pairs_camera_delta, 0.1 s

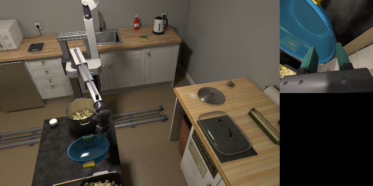R -267 305 1331, -14 88 46, 48 -34 80, 42. Base. Camera 2107, 0 -75 -67

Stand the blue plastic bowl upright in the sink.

position x=+0 y=+18 z=+16
